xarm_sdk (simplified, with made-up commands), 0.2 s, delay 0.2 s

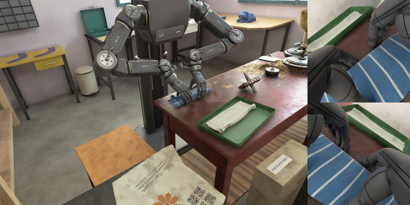R 354 -82 772, 0 24 -97, 98 21 5, 81, tips 13 -11 103, 18 89 104, 3 89 105, -10 90 102, -23 88 86. L 353 -12 773, 2 -24 -97, -99 14 -5, 81, tips 13 10 103, 17 -89 104, 3 -90 105, -10 -90 102, -23 -87 86. Base. Camera 1058 -676 1305, -74 42 -52, 53 84 -7
right.set_servo_cartesian([353.8, -82.4, 771.9, 177.1, -13.6, 102.7])
right.set_gripper_position(850)
right.move_thumb(12.9, -10.8, 103.2)
right.move_index(17.8, 89.3, 104.2)
right.move_middle(3.4, 89.3, 105.2)
right.move_ring(-10.5, 89.9, 102.2)
right.move_little(-23.4, 88.0, 85.6)
left.set_servo_cartesian([352.7, -12.2, 773.1, -177.0, -13.5, -98.8])
left.set_gripper_position(850)
left.move_thumb(12.7, 10.3, 103.2)
left.move_index(17.4, -88.9, 104.3)
left.move_middle(3.3, -89.8, 105.5)
left.move_ring(-10.4, -90.0, 102.1)
left.move_little(-23.1, -86.5, 86.5)
base.move(0.0, 0.0, 0.0)

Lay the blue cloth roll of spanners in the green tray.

right.set_servo_cartesian([354.0, -82.5, 771.7, 177.1, -13.6, 102.7])
right.set_gripper_position(614)
right.move_thumb(12.7, 4.9, 104.4)
right.move_index(17.7, 71.7, 105.3)
right.move_middle(3.4, 72.4, 105.1)
right.move_ring(-10.4, 72.4, 102.3)
right.move_little(-23.3, 79.6, 89.9)
left.set_servo_cartesian([352.8, -12.2, 772.6, -177.0, -13.5, -98.8])
left.set_gripper_position(549)
left.move_thumb(12.2, -11.1, 104.6)
left.move_index(17.3, -71.8, 105.5)
left.move_middle(3.4, -72.8, 105.5)
left.move_ring(-10.3, -72.2, 102.2)
left.move_little(-22.6, -68.2, 91.6)
base.move(0.0, 0.1, 0.0)
